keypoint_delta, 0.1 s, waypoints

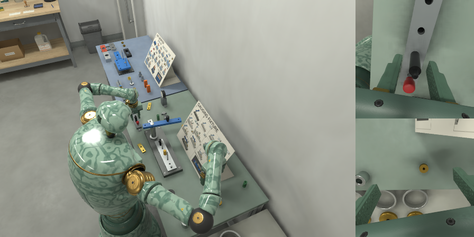R 152 1041 625, 1 100 -1, 81 0 58, 110. L -312 1195 1187, 0 100 -1, 92 0 39, 38. Base. Camera 1252, -1 71 70, 100 2 0

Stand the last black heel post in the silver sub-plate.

R500500500500499499499499500 L500500500468500486533500514 B500500500
